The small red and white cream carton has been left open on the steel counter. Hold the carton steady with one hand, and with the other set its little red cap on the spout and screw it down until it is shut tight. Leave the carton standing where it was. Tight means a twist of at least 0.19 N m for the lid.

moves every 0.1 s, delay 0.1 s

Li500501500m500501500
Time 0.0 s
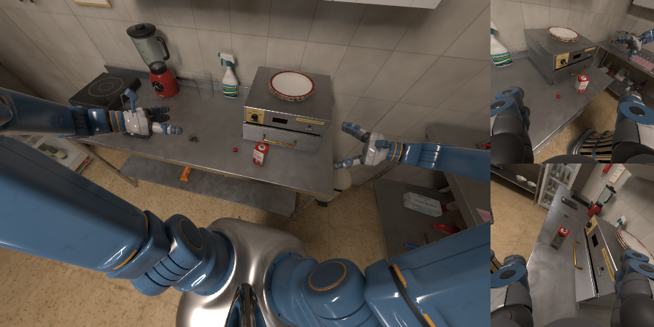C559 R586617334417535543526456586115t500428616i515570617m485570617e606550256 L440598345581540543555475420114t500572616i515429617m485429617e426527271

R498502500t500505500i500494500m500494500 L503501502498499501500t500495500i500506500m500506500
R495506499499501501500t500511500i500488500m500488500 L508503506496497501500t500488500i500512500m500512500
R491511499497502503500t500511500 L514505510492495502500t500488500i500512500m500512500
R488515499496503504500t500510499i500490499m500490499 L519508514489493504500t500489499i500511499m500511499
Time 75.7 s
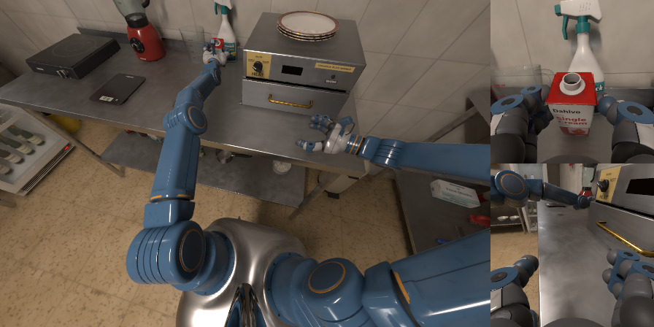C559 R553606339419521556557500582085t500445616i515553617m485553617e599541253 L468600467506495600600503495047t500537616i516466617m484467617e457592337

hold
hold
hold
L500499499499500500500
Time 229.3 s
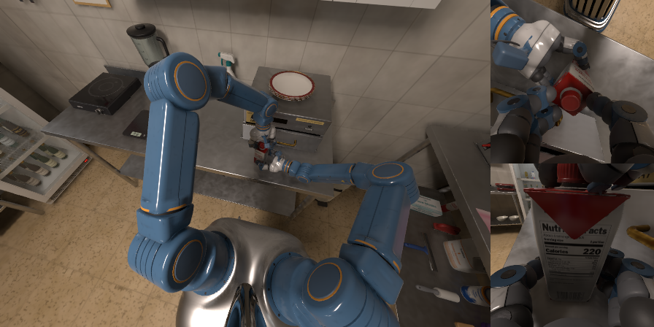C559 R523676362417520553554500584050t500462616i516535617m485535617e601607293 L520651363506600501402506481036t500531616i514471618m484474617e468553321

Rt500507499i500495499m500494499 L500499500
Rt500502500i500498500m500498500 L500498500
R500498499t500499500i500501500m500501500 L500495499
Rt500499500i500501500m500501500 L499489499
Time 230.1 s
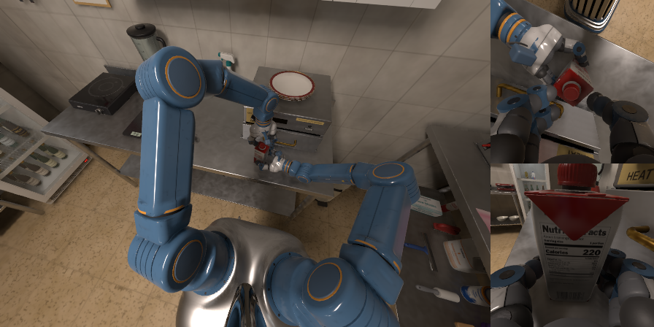C559 R523676362417520553554500584056t500459616i516537617m485537617e601607293 L519642361507600503402507480036t500530615i515472618m484472617e464545316

R517498489t500486499i500516500m500515500 L493475487509490494500t500512500i500488500m500488500
R527494483t500489500m500513500 L491477484511488493500m500490500
R533491478t500494500 L491479482511488492500t500506500
R536486477 L490481481510488491500
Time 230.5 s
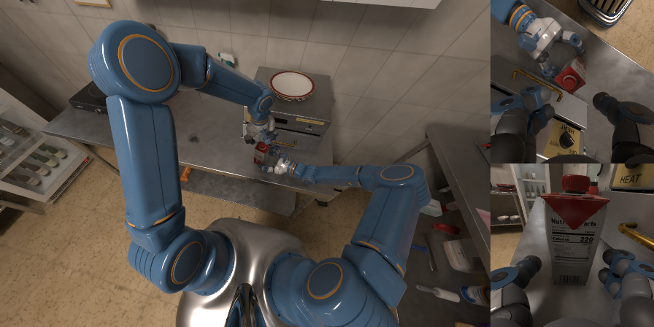C559 R532674356418520553554500584082t500446616i516551617m485551617e607602287 L516631356514597519408520467056t500540616i515462617m485462617e458533302

R533483479i499502500 L490483481509489491500
R526484483 L491487484508491493500
R517486489 L493492488505494495500
R509492495 L497496493502497497500
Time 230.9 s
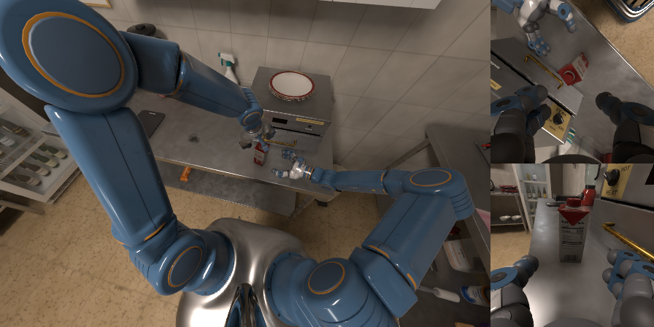C559 R544668349418520553554500584085t500445616i515553617m485553617e612594281 L512625349521592533416535458059t500542616i515460618m485460617e454527292

hold
hold
hold
hold
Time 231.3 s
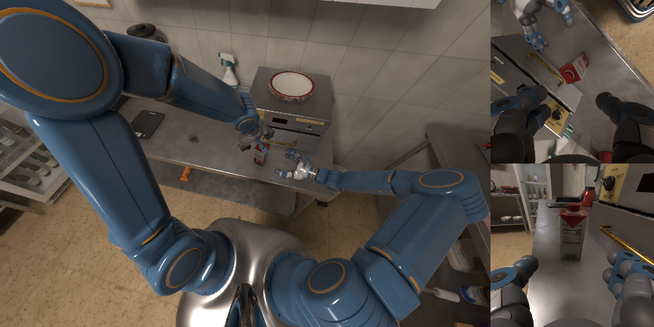C559 R546666347417520553554500584085t500445616i515553617m485553617e613592279 L511624347523591535418538456059t500542616i515460618m485460617e453526289

hold
hold
hold
L500500500
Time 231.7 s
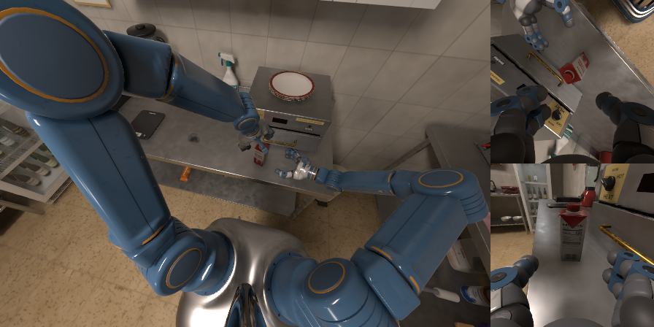C559 R546666347417520553554500584085t500445616i515553617m485553617e613592279 L511624347523591535418538456059t500542616i515460618m485460617e453526289

hold
hold
hold
hold
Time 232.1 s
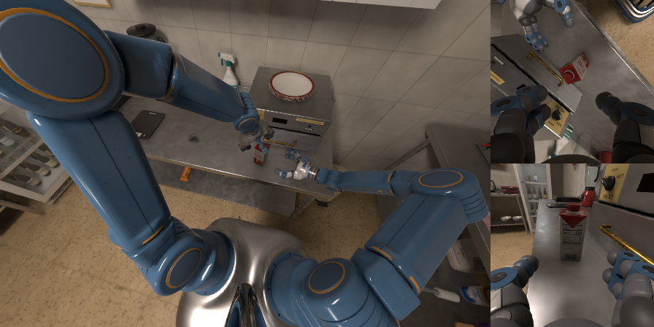C559 R546666347417520553554500584085t500445616i515553617m485553617e613592279 L511624347523591535418538456059t500542616i515460618m485460617e453526289

hold
hold
hold
hold
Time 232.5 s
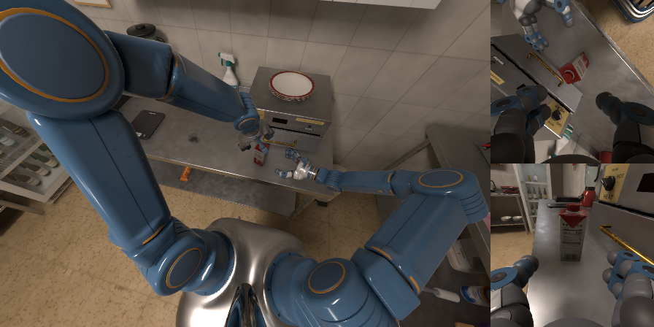C559 R546666347417520553554500584085t500445616i515553617m485553617e613592279 L511624347523591535418538456059t500542616i515460618m485460617e453526289

done
